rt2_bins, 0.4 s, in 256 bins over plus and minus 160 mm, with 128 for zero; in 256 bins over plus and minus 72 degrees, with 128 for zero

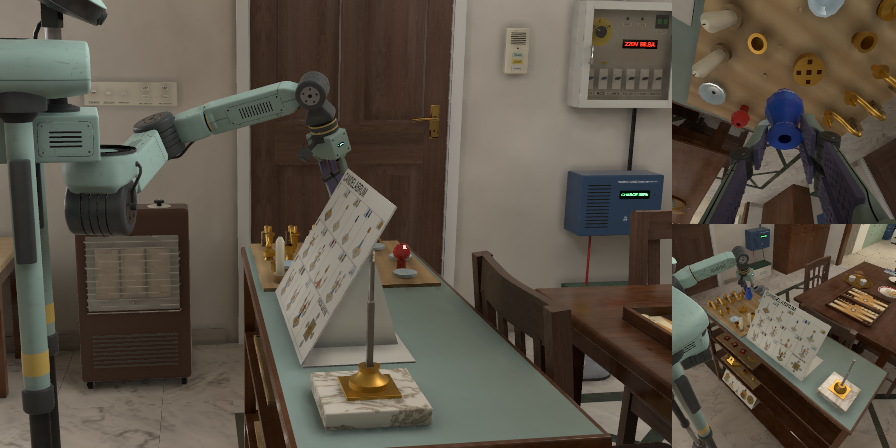R 763 226 190, 35 15 -93, -40 91 0, 34. Base. Camera 205 -1595 515, 28 94 -21, 96 -28 2

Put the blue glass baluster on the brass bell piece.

0 76 78 179 128 128 120 202 128 128 128
